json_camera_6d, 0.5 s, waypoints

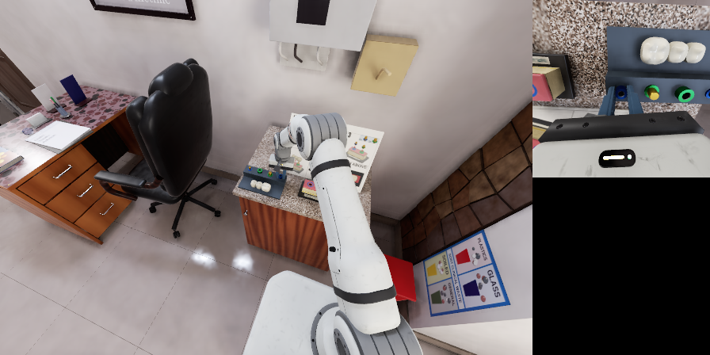R 71 -8 987, 0 64 77, -98 -17 14, 19. Base. Camera 814, 0 -63 -77
{"arm": {"position": [0.071, -0.008, 0.987], "rotation": [-0.215, 0.754, -0.620, -0.977, -0.165, 0.138], "gripper": 0.019}, "base": [0.000, 0.000, 0.000]}

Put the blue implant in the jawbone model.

{"arm": {"position": [0.072, -0.036, 0.954], "rotation": [-0.112, 0.768, -0.630, -0.994, -0.088, 0.070], "gripper": 0.000}, "base": [0.000, 0.000, 0.000]}
